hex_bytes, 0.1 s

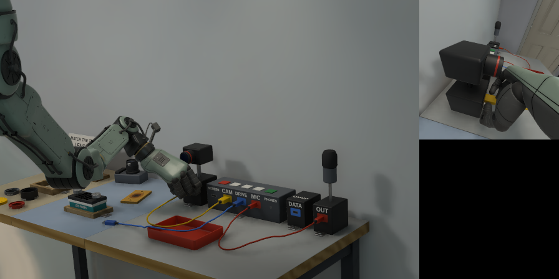R -98 613 1925, 33 90 29, 70 -3 -71, 14, tips 22 33 129, 23 79 130, 8 53 89, -13 48 79. Base. Camera 649, -1 23 97, 100 6 0

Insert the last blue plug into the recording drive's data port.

7FA80178C8068007F3DFE800800800800800800800800800800800800800800800
